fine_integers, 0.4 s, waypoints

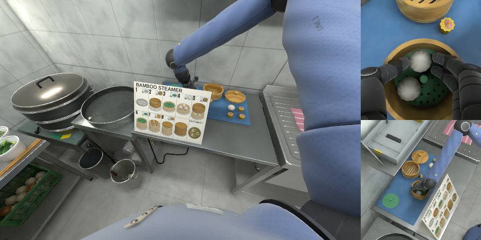R 827 -148 60, 26 -38 -89, -84 -54 -2, 46, tips 0 -35 176, 15 32 178, -15 33 178. Base. Camera 136 -8 619, 66 -3 -75, -5 -100 0
82735,-14815,5980,25071,-13871,6280,4563,0,-3532,17624,1517,3243,17780,-1517,3319,17792,0,0,0

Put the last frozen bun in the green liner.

82343,-14431,8939,25077,-13857,6263,4544,0,-3538,17606,1517,3283,17774,-1517,3352,17782,3,5,1
